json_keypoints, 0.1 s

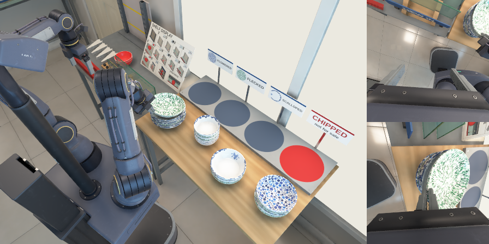R 432 34 150, 37 -10 -92, 89 -23 38, 4. L 330 309 383, 0 0 -100, 0 -100 0, 110. Base. Camera -150 -604 1084, 50 38 -78, 56 -83 -5
{"right": {"points": [388.0, 46.3, 260.9, 421.9, 36.6, 145.6, 442.9, 31.2, 154.7]}, "left": {"points": [329.9, 308.9, 502.5, 329.6, 243.7, 382.6, 329.6, 373.7, 382.4]}, "base": [0.0, 0.0, 0.000]}

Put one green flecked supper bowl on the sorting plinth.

{"right": {"points": [402.9, 42.5, 286.8, 429.7, 35.1, 169.6, 448.3, 30.2, 175.9]}, "left": {"points": [329.7, 308.9, 502.5, 329.6, 243.8, 382.5, 329.6, 373.8, 382.5]}, "base": [0.0, 0.0, 0.001]}
